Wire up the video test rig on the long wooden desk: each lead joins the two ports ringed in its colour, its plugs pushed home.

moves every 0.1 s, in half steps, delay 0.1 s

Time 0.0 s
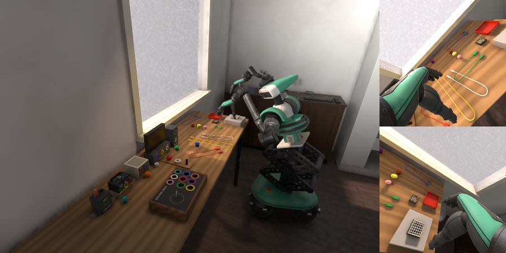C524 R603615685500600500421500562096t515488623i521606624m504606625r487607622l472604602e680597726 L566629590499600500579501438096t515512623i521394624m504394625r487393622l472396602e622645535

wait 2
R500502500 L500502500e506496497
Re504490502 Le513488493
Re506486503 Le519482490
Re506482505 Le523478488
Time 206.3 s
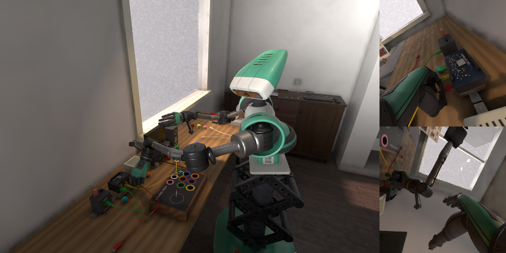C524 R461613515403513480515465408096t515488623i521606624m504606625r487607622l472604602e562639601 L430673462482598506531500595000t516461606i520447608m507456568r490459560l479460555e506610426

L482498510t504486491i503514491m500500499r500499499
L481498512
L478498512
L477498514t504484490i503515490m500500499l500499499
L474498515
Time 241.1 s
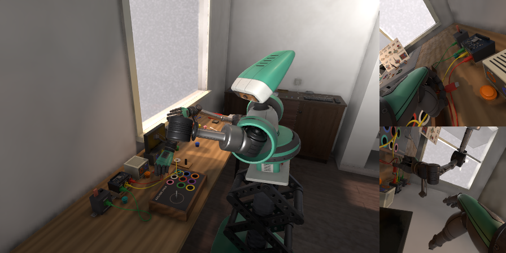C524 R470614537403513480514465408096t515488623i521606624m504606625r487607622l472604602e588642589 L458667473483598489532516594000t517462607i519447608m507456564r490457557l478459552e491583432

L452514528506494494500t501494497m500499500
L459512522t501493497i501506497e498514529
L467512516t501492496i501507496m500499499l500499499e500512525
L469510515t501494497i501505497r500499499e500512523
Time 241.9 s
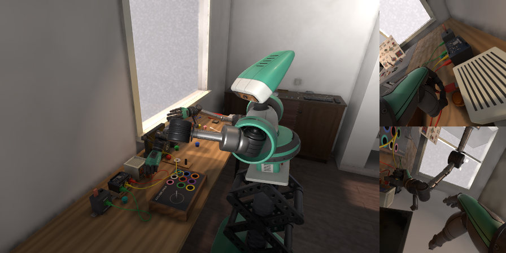C524 R469614537403513480514465408096t515488623i521606624m504606625r487607622l472604602e588642589 L443673481488599493528510595000t517462607i519447608m507455563r490457556l478458551e490590443

hold
hold
L500498500
hold
L495498502
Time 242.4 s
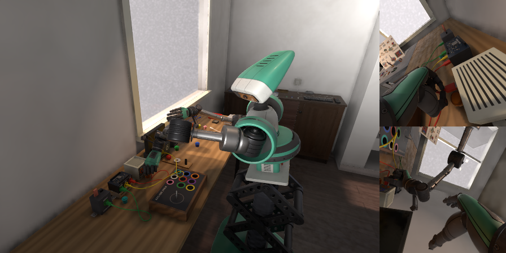C524 R469614537403513480514465408096t515488623i521606624m504606625r487607622l472604602e588642589 L443673481488599493528510595000t517462607i519447608m507456564r490458556l478458551e490590443

L492498504
L492498506
L490498505
R500500500 Lt502493497i501506497
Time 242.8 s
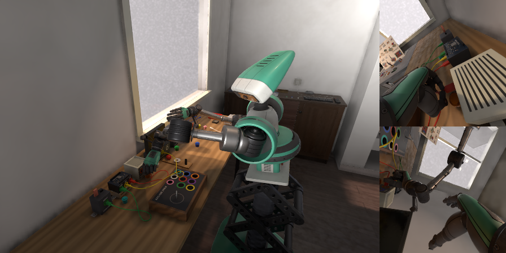C524 R470613536403513480515465408096t515488623i521606624m504606625r487607622l472604602e588642589 L442672482488599493528510595000t516462606i519447608m507456564r490458556l478458551e491590444

Lt502492496i501507496m499499499r500499500
Li502508495
Lt503491495i502509495
Lt503487493i502512492
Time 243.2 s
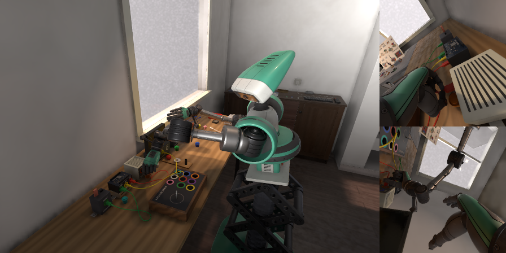C524 R470613536403513480515465408096t515488623i521606624m504606625r487607622l472604602e588642589 L442672482488599493528510595000t516462606i521447608m506455563r490457556l478458551e491590444

L492498506t504481487i501518486m500501501r500501501l501501501
L487500508t505477483i503521482
L484500509t506476483i504522482r500500499
L483498511t506478484i504521483l500500499
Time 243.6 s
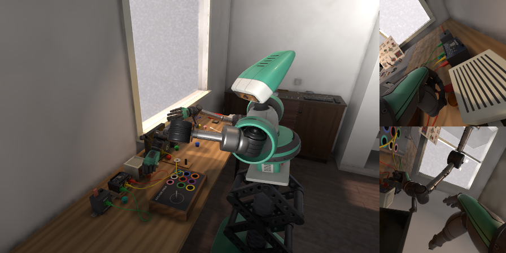C524 R470613536403513480515465408096t515488623i521606624m504606625r487607622l472604602e588642589 L441673482488599492528511595000t515460606i519447608m506456564r490458557l479459552e491591445

L481498512t506480487i504519486r500499499
L476498515t506483489i504517488l500500501
L478500514t505486491i503515490m500500501r500500501
L476500513t505487492i503514491m500500502r500501502
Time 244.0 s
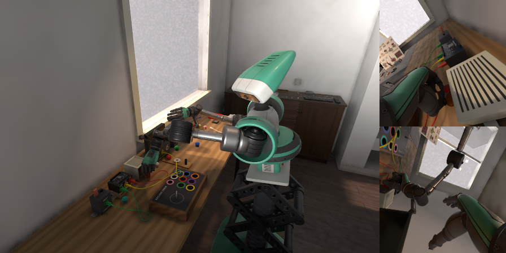C524 R470613536403513480515465408096t515488623i521606624m504606625r487607622l472604602e588642589 L440673483489599492528511595000t514460606i519446609m506456564r490457556l478459551e491592446

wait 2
Lt506486491i504516490m500500501r500500501l501501501
hold
Lt506485490i504517489
L482500509
L490500505t506484490
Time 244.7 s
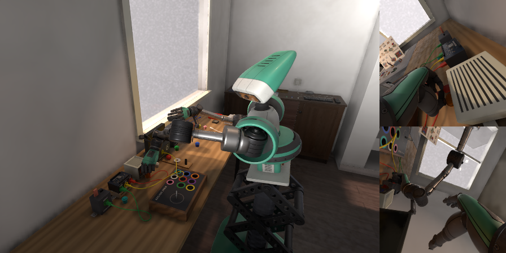C524 R471613536403513480515465408096t515488623i521606624m504606625r487607622l472604602e588642589 L440672484488599492528511596000t514460606i519446609m506456566r490458559l479460553e491592447

L497500501t506489493i503512492m500500502r500501501l500500501
L505500498t504500498i500501497r500502503l500501504
L508500496t503507501i499493499m500500507r500501503l500501503
L508498496t503508500i499492500
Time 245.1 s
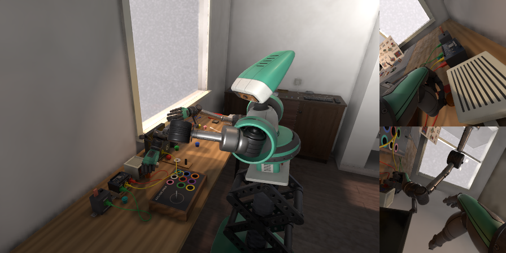C524 R469614537403513480514465408096t515488623i521606624m504606625r487607622l472604602e588642589 L440672483488599493528510595000t516461606i519446607m506456567r490459561l479461556e490591445

L508488496t502508501i499492501m500500505r500500502l500500502e501486496
L510474495t501503500i500497500
L520456490m500500501r500500502
L534442482t500502500i500498500m500500501r500500502l501500502
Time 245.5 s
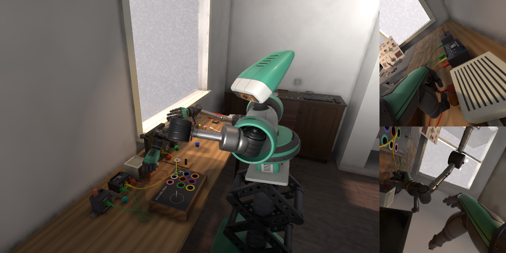C524 R469614537403513480514465408096t515488623i521606624m504606625r487607622l472604602e588642589 L442670483488599493528510595007t518469606i518437608m506456573r490459563l478461558e491589444

L551428475500504500500
L560424472504510501500r500500502e511444436
L554432472509522503500e520444422
L545446475513536506500
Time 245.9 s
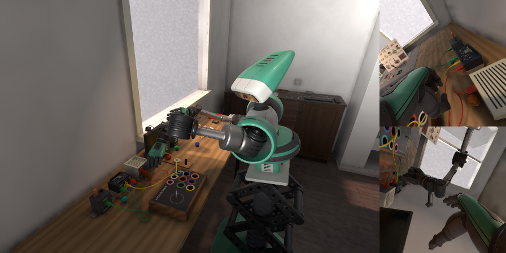C524 R469614537403513480514465408096t515488623i521606624m504606625r487607622l472604602e588642589 L452656478486599495532509594009t518470606i518436608m506456574r490459565l479461560e492578432

L541458478514546507500
L536458481517548506500e533496393
L531466483515540505500e529520404
L524476487511528506500
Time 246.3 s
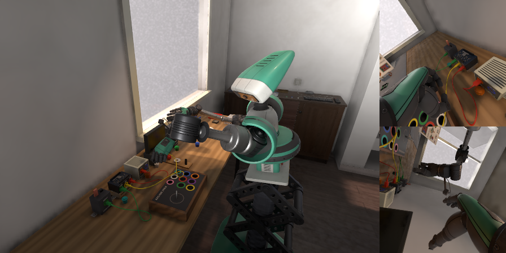C524 R470614537403513480515465408096t515488623i521606624m504606625r487607622l472604602e588642589 L462644473482598513562501578010t518471606i518435608m506456574r490459566l479461560e500574405

L511488493505516504500
L502496501
L499500502501500498500
hold
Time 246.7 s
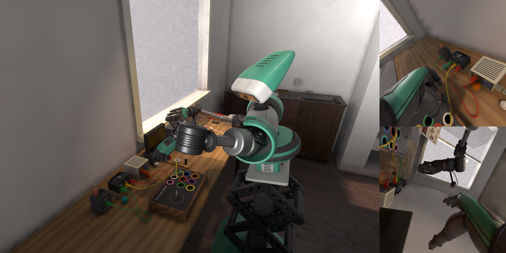C524 R470614536403513480514465408096t515488623i521606624m504606625r487607622l472604602e588642589 L464642472481596518570500571010t518471606i518435608m506456574r490459566l479461560e502576401

hold
B500496500
B500490500
B500483500
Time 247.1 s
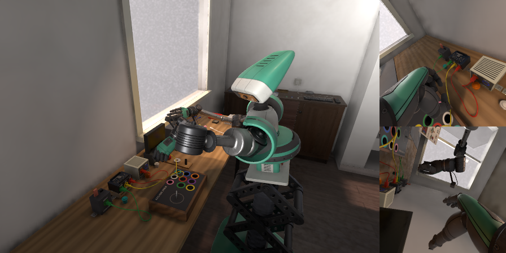C524 R470614537403513480514465407096t515488623i521606624m504606625r487607622l472604602e588642590 L464642473482597519570499572010t518471606i518435608m506456574r490459566l479461560e503576402

B500476500
B500469500
B500462500
B501457500
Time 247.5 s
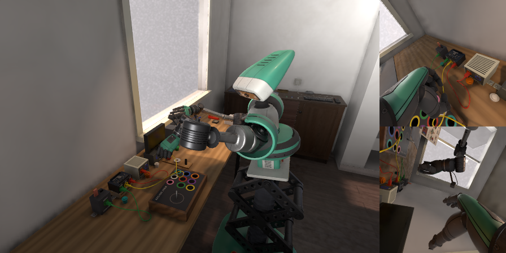C524 R474614546403513480514465408096t515488623i521606624m504606625r487607622l472604602e592642598 L468642482482597519570499572010t518471606i518435608m506456574r490459566l479461560e506576410

B501452501
B500447501
B500443500
B500440500
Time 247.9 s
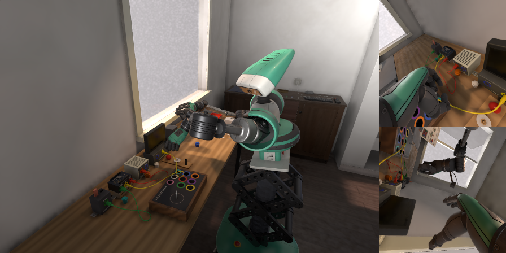C524 R482614564403513480515465408096t515488623i521606624m504606625r487607622l472604602e601642617 L477642500482597518570499572010t518471606i518435608m506456574r490459566l479461560e515576429

B500437500
B500435500
B501434500
B501434501
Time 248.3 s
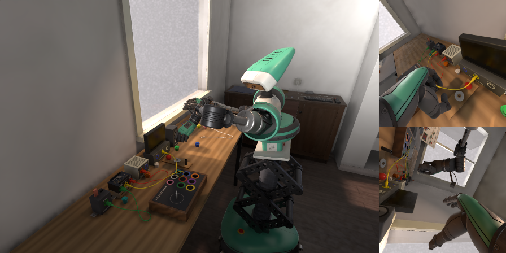C524 R496614592403513480515465408096t515488623i521606624m504606625r487607622l472604602e615642648 L490642528482597518570500572010t518471606i518435608m506456574r490459566l479461560e530576460

B501435501
B500436500
B500438500
B500441500
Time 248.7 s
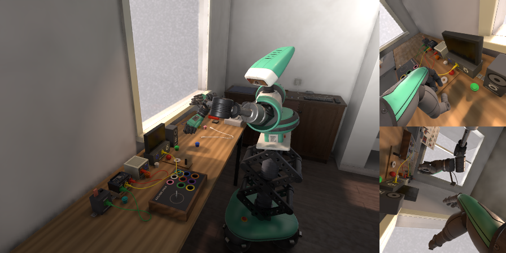C524 R508614618403513480515465408096t515488623i521606624m504606625r487607622l472604602e627642674 L502642554482597518570500572010t518471606i518435608m506456574r490459566l479461560e542576485

B500445500
B500449500
B501454500
B501460500
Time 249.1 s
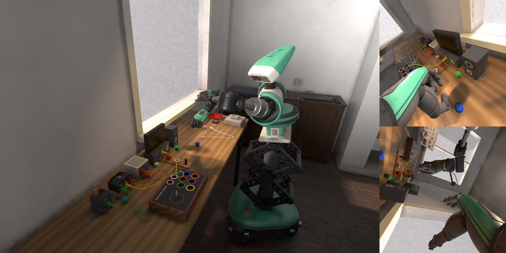C524 R518614640403513479515464408096t515488623i521606624m504606625r487607622l472604602e637642694 L512642575482597518570500572010t518471606i518435608m506456574r490459566l479461560e551576506

B500466500
B500472501
B500478501
B500485500
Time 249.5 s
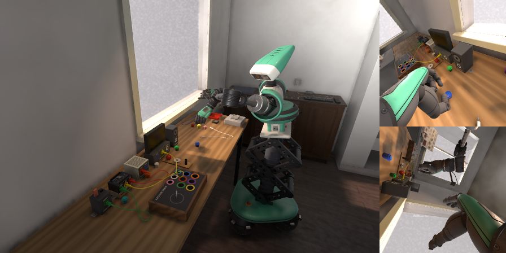C524 R524614652403513479515464408096t515488623i521606624m504606625r487607622l472604602e642642706 L518642588481597518569500572010t518471606i518435608m506456574r490459566l479461560e557576517

B500493499
hold
hold
hold
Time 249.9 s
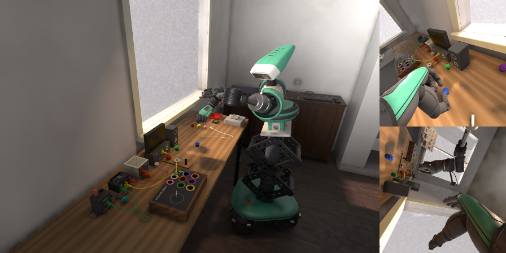C524 R525614655403513479515465408096t515488623i521606624m504606625r487607622l472604602e643642707 L519642591482597518569500572010t518471606i518435608m506456574r490459566l479461560e557576519

hold
hold
hold
hold
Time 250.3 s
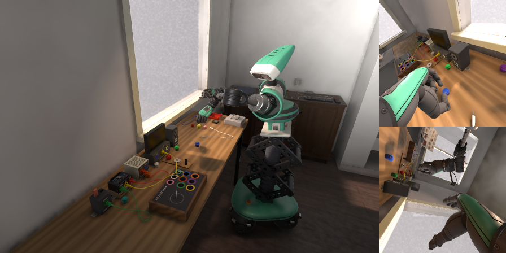C524 R525614655403513479515465408096t515488623i521606624m504606625r487607622l472604602e643642707 L519642590482597518570500572010t518471606i518435608m506456574r490459566l479461560e557576519

R502498501 L502500501t500499500i500501500
R511498512501500498500 L508502513499500497500t500498499i500502499
R524496529501502496500 L519506530497500497500t500495498i500504498m500500498r500500498l500500498
R544494556505504493500 L534512554494502494500t500499500i500501500m500500499r499500500l500500499
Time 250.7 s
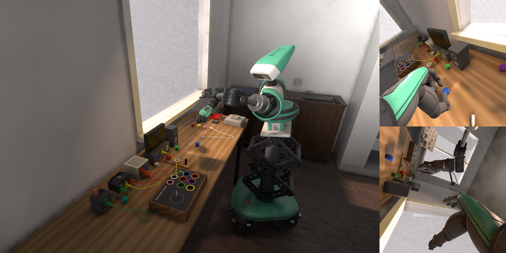C524 R525613655403514479515465408096t515488623i521606624m504606625r487607622l472604602e644642708 L520642591482597518569499572008t518470606i518436608m506456574r490459566l479461560e557575520

R560492576505504493500 L548518576493502491500m500500501l500500501e471482594
R569490588505504493500e581474535 L556520589493500491500m500500501r500500501l500500501e472486611
R572490591502504494500e586474528 L558520594493500491500e478496617
R574490592500506500500e588482514 L560522595494498492500e486504618
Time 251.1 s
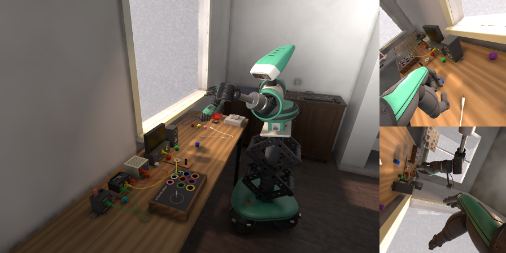C524 R537612671403519483510467406096t515488623i521606624m504606625r487607622l472604602e657637714 L529646606488598513570499572006t518469606i518437608m506456574r490459566l479461560e551572539

R574492592499506504500e586490503 L561522593496496494500e495510617
R571492588495506507500e579498494 L559522591495494496500e504518616
R565492580495508509500e541502491 L556526587496494499500e512524610
R548494561495506507500e544512484 L548536574498494499500e514528592
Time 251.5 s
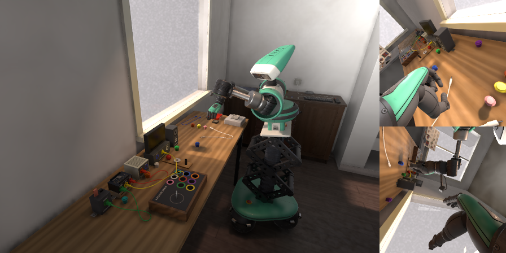C524 R553611690402517487506466406096t515488623i521606624m504606625r487607622l472604602e676635716 L542651627492599508568500574007t518469606i518437608m506456574r490459566l479461560e550575565

R530498540496504505500e523516483 L537548557e515534573
R514498520e508512488 L525556538e511536553
L517560523e508538539
L510546514e506526525
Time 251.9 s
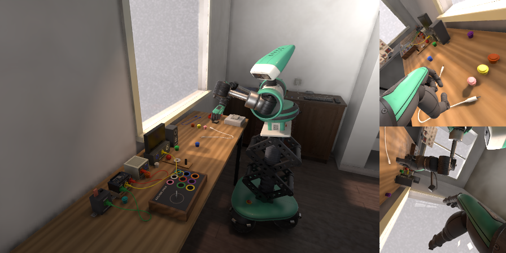C524 R561610700401513490505464407096t515488623i521606624m504606625r487607622l472604602e682638713 L551663641492599506565501576007t518469606i518437608m506456574r490459566l479461560e553584584

L507530509
L502514505500498500500
hold
hold
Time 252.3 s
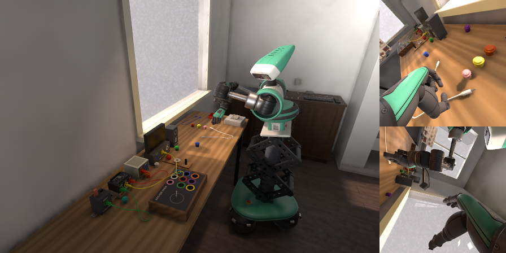C524 R561610700401513490505464407096t515488623i521606624m504606625r487607622l472604602e682638713 L552668643492599506565500576007t518469606i518437608m506456574r490459566l479461560e554586586

hold
L496510505
L493522514502502501500
L488534521503504499500
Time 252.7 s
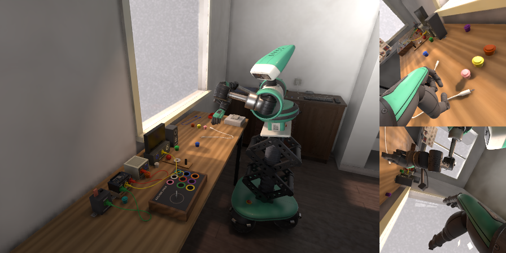C524 R561610700401513490505464407096t515488623i521606624m504606625r487607622l472604602e682638713 L552670644492599507565500576007t518469606i518437608m506456574r490459566l479461560e554587587

L485544524
L489546519500502500500
L495542513
L498534506e501534503
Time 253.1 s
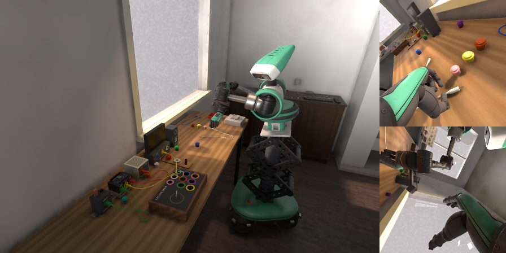C524 R561610700401513490505464407096t515488623i521606624m504606625r487607622l472604602e682638713 L549680648493599507566500575007t518469606i518437608m506456574r490459566l479461560e556595591

L500526500e497532497
L501516498e498518495
L500508500
Lt499500500
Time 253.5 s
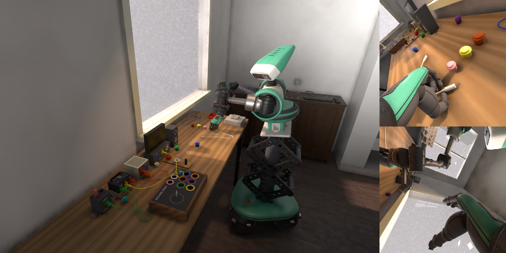C524 R561610700401513490505464407096t515488623i521606624m504606625r487607622l472604602e682638713 L549684648492599507566500575006t518469606i518438607m506456574r490459566l479461560e556599591

L500504500
Lt499501501i499499501
hold
Lt500498501i500501501
L500504500500502500500t500496501i500504501
hold
L500506500t500497500i500505500
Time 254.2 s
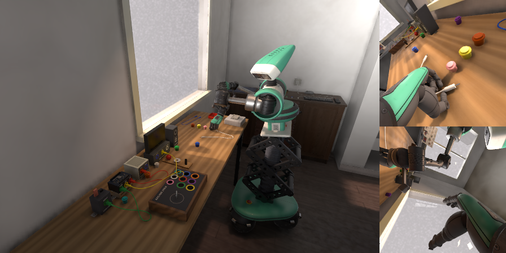C524 R561610700401513490505464407096t515488623i521606624m504606625r487607622l472604602e682638712 L549684649492599507567500574003t517466606i518439608m506456574r490459566l479461560e556599591

L500506500501500498500t500498500i500505500
hold
Lt500498501i500504501
L503506499i500504501
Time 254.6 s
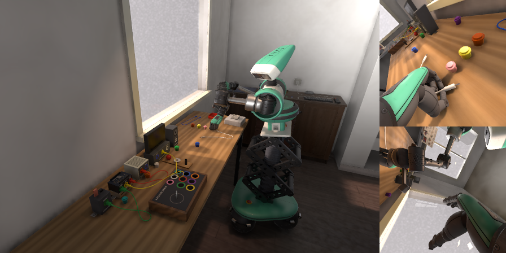C524 R561610700401513490505464407096t515488623i521606624m504606625r487607622l472604602e682638712 L549684649492599508567500574000t517464606i519444607m506456574r490459566l479461560e556599591

Lt500503500i500502500
Lt501498499i501503499l500500499
L502506501t501494497i501506497m500500497r500500497l500500497
L502498501t501491496i501508496l501500497
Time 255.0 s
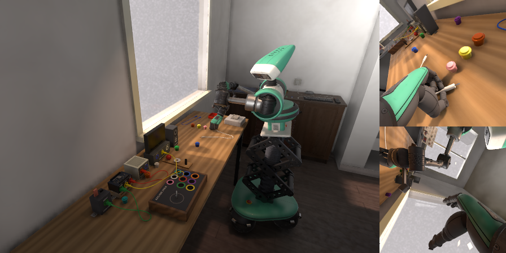C524 R561610700401513490505464407096t515488623i521606624m504606625r487607622l472604602e682638712 L548684648492599508567500574000t518464606i519446607m506457574r490459566l479461559e556599591

L502488501m500500497r500500497
L501472498i501506497m500500497r500500497l501499498
L499456496503502499500t500496498i501504498m500500497l501500498
L498434487506508496500t500497499i500503499m500500497r500500497l500500498
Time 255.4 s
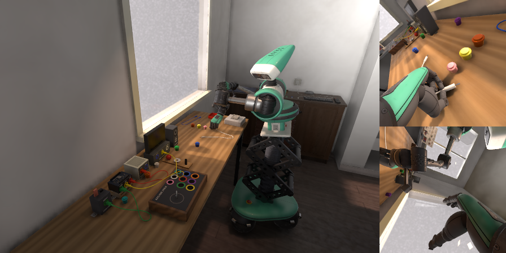C524 R561610701401513490505464407096t515488623i521606624m504606625r487607622l472604602e682638713 L549680648493599508567499574000t518462606i519447607m506456569r490459562l479460556e554596589

L498414476510514491500m500500497r500500497l500500498e475440438
L495398466513522488500t501496498i501504498m500500497l500500498e473430414
L493388459515526486500t501494497i501505497m500500497r500499498l500499498e476436394
L487388453517526489500t500493497i501506497m500500497e484442382
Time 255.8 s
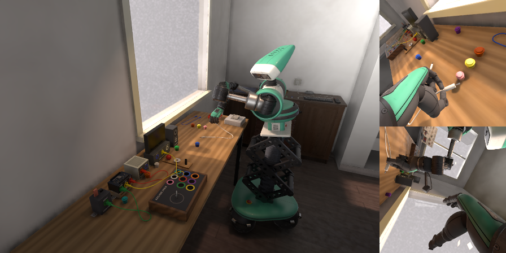C524 R561610700401513490505464407096t515488623i521606624m504606625r487607622l472604602e682638713 L549661643501599517576488564000t518463606i519447608m507456566r491460559l479460553e549583571

L477390450517524493500t500492496i501507496m500499498r499499498l500499499
L470396447516520497500t501492496i502508496l500499499
L465398443514516503500t501491495i502509495m500499499r499499499
L465400443514514507500l500499499e522476395
